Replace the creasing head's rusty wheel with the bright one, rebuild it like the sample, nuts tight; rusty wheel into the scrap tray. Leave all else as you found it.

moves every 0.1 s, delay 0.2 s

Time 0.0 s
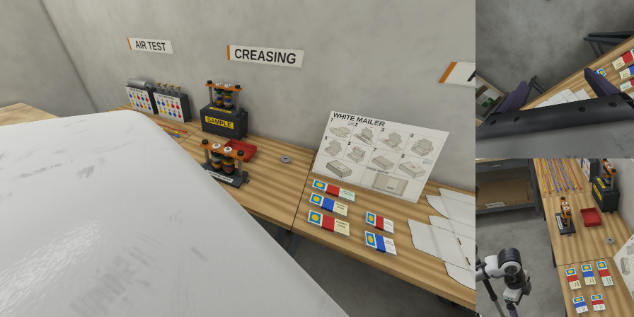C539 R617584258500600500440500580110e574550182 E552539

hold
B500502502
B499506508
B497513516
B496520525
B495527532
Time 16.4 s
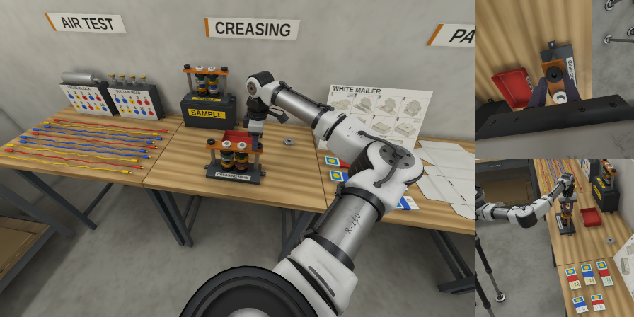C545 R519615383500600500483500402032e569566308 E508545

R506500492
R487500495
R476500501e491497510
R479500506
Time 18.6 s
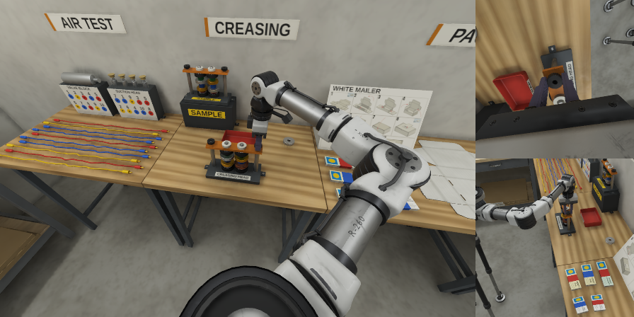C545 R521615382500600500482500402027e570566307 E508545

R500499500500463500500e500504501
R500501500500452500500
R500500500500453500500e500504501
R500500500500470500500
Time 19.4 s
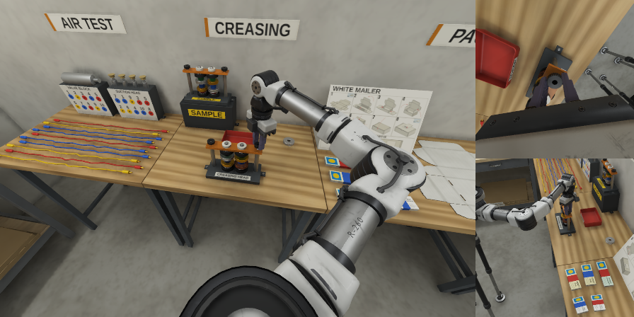C545 R521614382500600500550500413027e570568307 E508545

R501492500
R503485498500501500500
R513488493500506500500
R524498487500513500500e515498481
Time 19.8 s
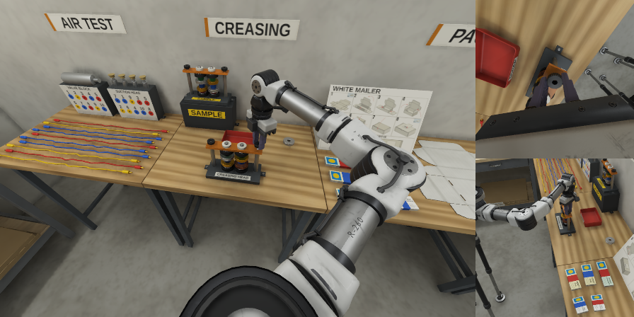C545 R521612382500600500550500413027e570567307 E508545

R533513482500518500500e522505472
R536524479500521500500e524510468
R531530482500525500500e519514474
R524532487499529500500e514515480
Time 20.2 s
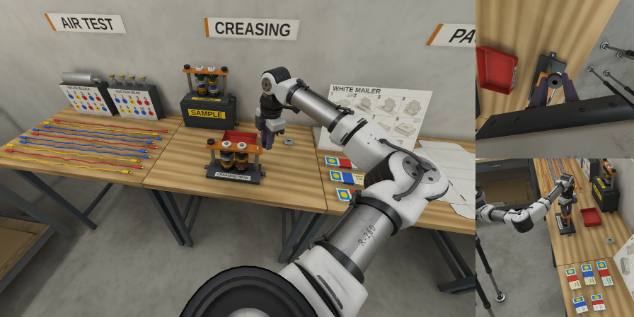C545 R531613376500600500533500405027e578569297 E508545

R519537490499530500500e511515483
R518543490500529500500
R518548489500528500500
R517547490500527500500
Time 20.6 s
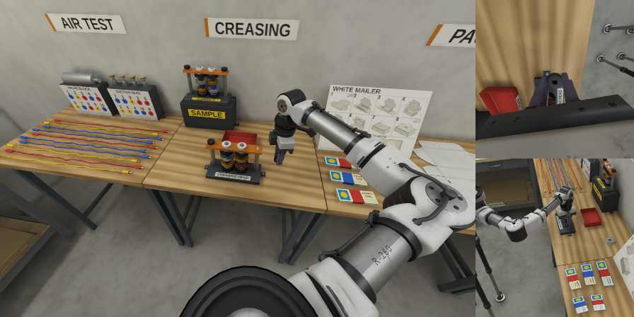C545 R541627370500600499493499400027e583575289 E508545

R514540492500521500500e505519489
R509531495500513500500e503514492
R504524497500506500500e501512496
R502521499e500509499
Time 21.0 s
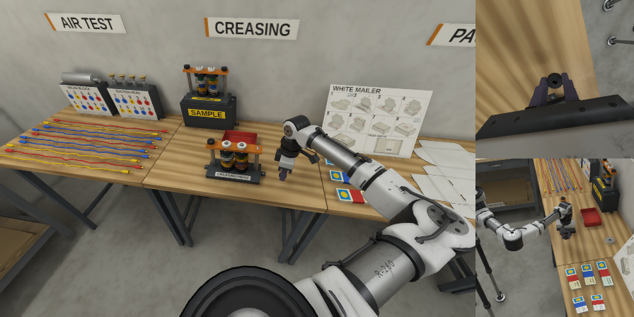C545 R548645366500600500460500408027e585584284 E508545

R501515500
R500507500501500500514
hold
R500500500500500500500
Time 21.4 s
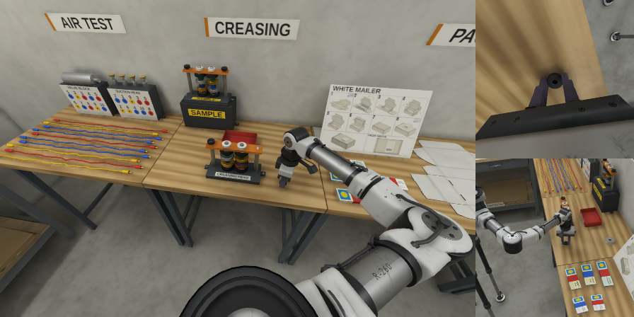C545 R548652366500600499457499410027e585586284 E508545

hold
hold
hold
hold
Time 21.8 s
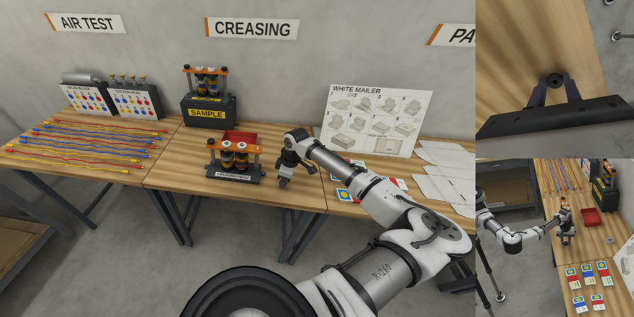C545 R548653366500600500457500410041e585586284 E508545

hold
R500490500
R499477500
R493462502500502500500
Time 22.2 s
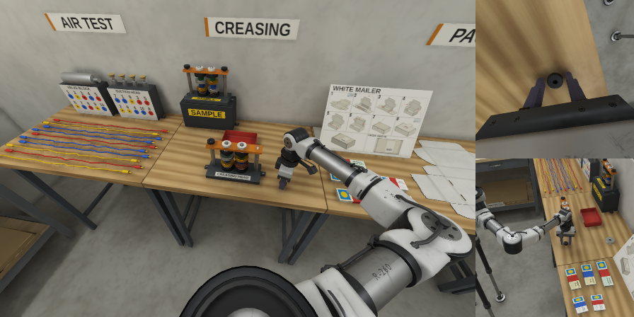C545 R548651366500600500457500410041e585586284 E508545

R486453504500503500500
R480449506500505500500
R477448508500506500500e491469516
R475449508499506500500e488467519
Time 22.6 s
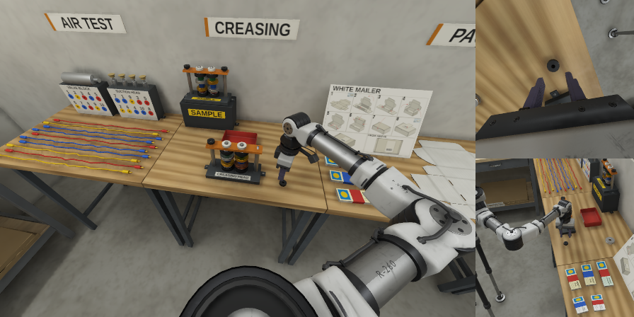C545 R543634368500600500454500411041e584578287 E508545

R472450509499506500500e486470520
R466456511500506500500e483476523
R460463513500506500500e479479527
R453477515500507500500e476485530
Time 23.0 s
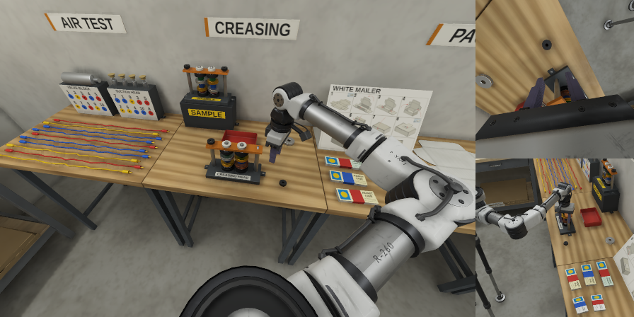C545 R532613372500600500446500416041e578566295 E508545

R448489516500507500500e472489533
R445498517500507500500
R445501518500507500500
R445503518500506500500e464498533
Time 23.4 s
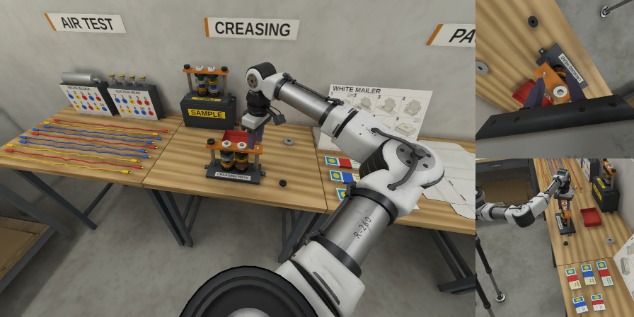C545 R511607378500600500438500421041e567561308 E508545

R445504517500506500500e462498531
R445503517500506500500e460499529
R448503516501506500500e460500526
R458502513501504500500e467500519
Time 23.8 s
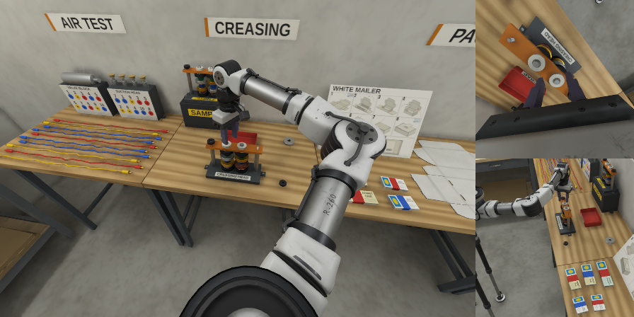C545 R489608385500600499431499427041e551561322 E508545

R471502509501503500500e477500512
R486500505
R495500502
R500500501500500501500
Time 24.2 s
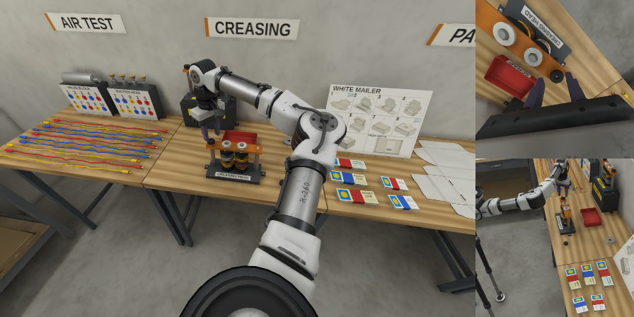C545 R476609390501600500428500431041e541561328 E508545

R500500500
hold
hold
hold
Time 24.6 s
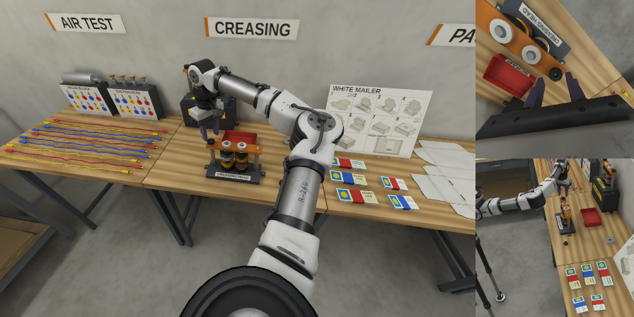C545 R476609390500600500428500431041e541561328 E508545

R499507500
R498514500
R499517500
R500515500
R500509500
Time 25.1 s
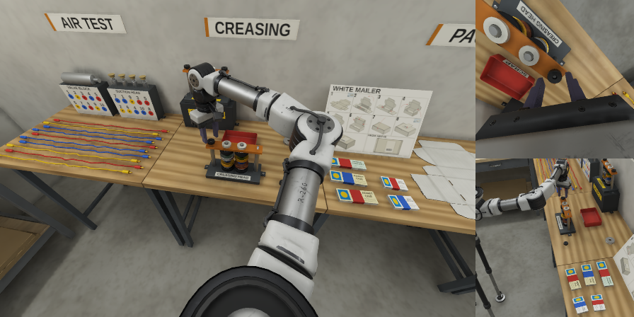C545 R475613390500600500428500431041e541563328 E508545

R500504500
hold
R500500499500500500460
R500500499500500500460
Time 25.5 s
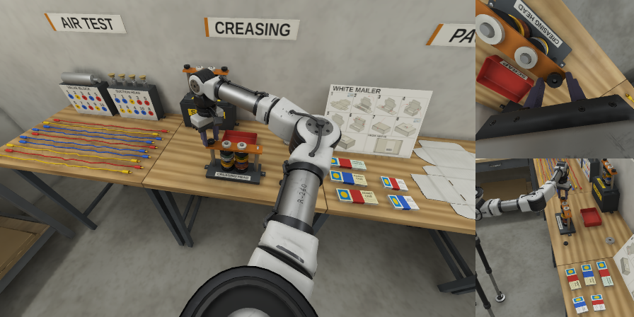C545 R475616390500600500428500431041e541565329 E508545

R500500500500500500460
R500500500500500500461
hold
hold
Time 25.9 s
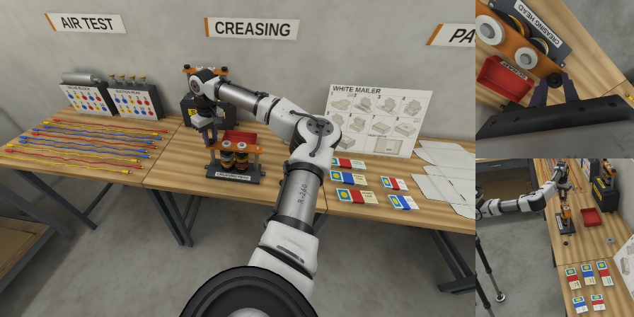C545 R475616390500600500428500431027e541565329 E508545

R499500500500497500500
R499500500500482500500e499498500
R499500500500466500500
R500500500500457500500
R499500500500458500510e500505501
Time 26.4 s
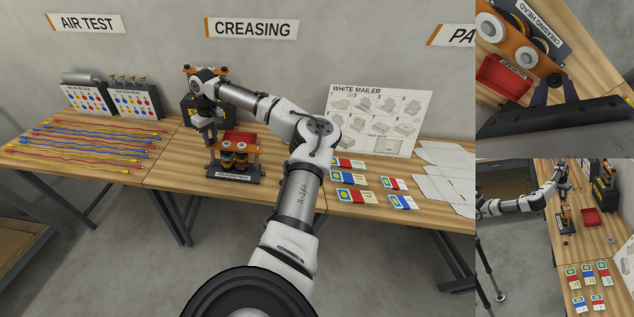C545 R475616390500600500439500421027e541565329 E508545

R499500500500472500504
R498500501
R493500504
R492500506
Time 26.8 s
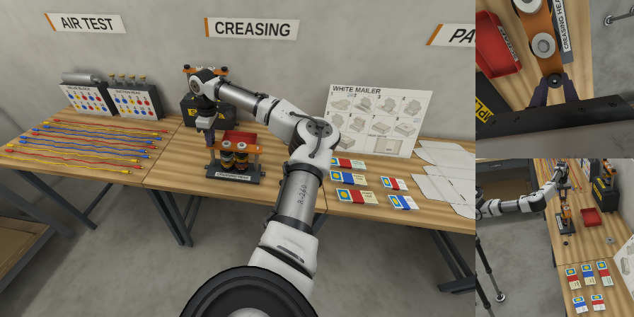C545 R475616390500600500482500402036e541566329 E508545

R505500503
R520500499
R521500494
R509500492e511497494
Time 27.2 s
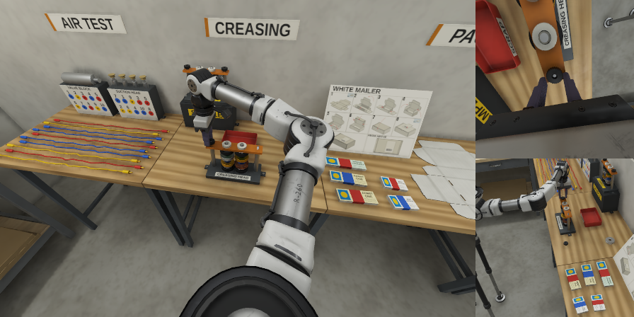C545 R475616391500600499483499402032e542567329 E508545

R488500495e495496502
R476499501e481496509
R478499506500499500500
R492500508
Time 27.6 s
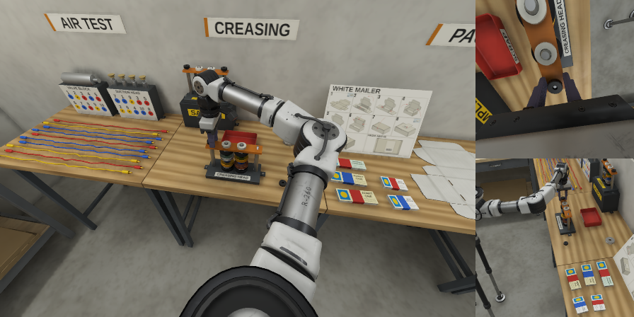C545 R476616389500600500482500402033e541566329 E508545

R513500505
R525500499
R522500494
R508500492
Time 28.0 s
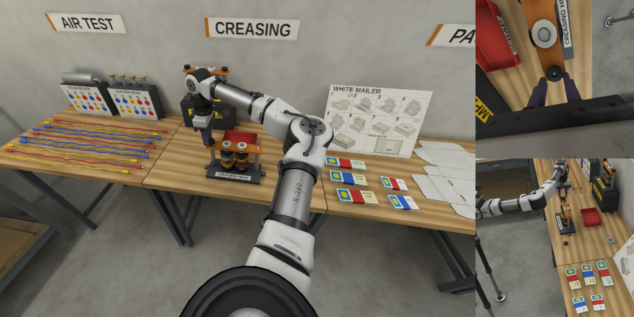C545 R475616391500600500483500401032e542566329 E508545

R488500495e495497502
R476500501e481496509
R478500506
R492500508
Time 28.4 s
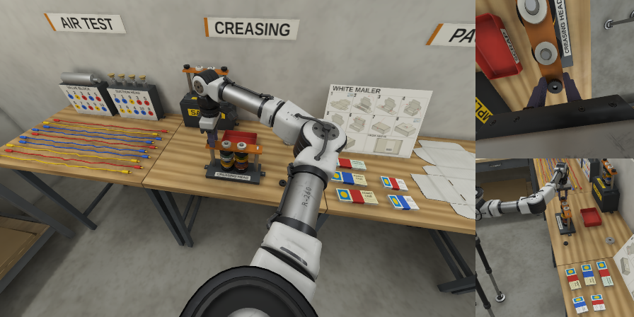C545 R476616389500600500482500402032e541566329 E508545

R512500505
R524500498
R523500494
R508500492
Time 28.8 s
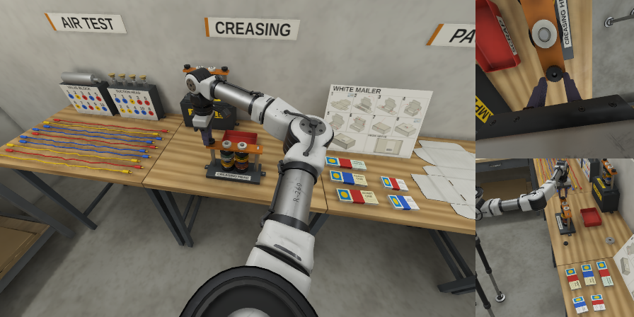C545 R475615391500600500483500402032e542566329 E508545

R488500495e495496502
R475500501
R478500506
R492500508
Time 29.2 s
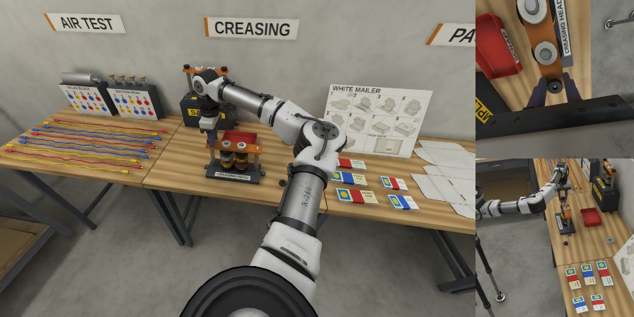C545 R476616389500600500482500402032e541566329 E508545

R513500505
R524500498
R522500494
R508500492
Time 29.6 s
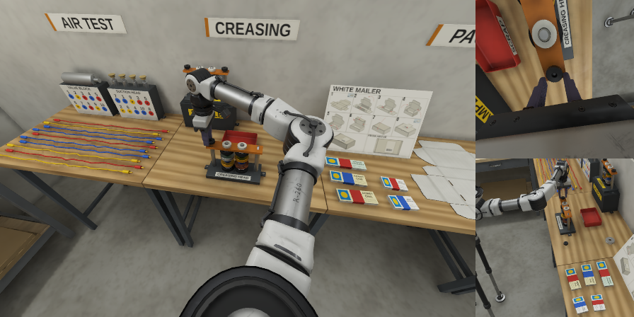C545 R475616391500600500483500402032e542567329 E508545

R488500495e495497502
R475500501e482495508
R477500506
R492500508
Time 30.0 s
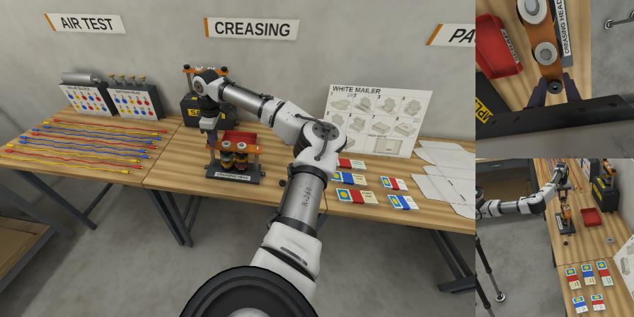C545 R476616389500600501482501402033e541566329 E508545

R513500505
R525500498
R522500494
R508500492
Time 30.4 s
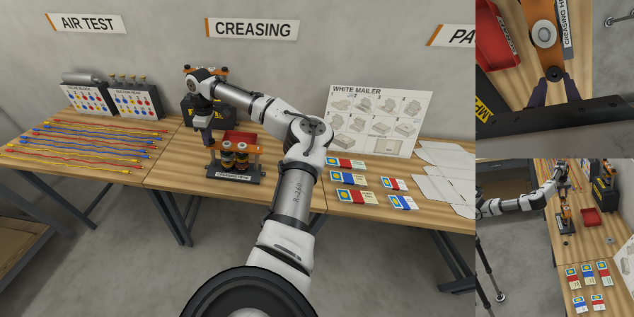C545 R475616391500600500483500402033e542566329 E508545

R487500495
R476499500e484496507
R484499502
R501500501
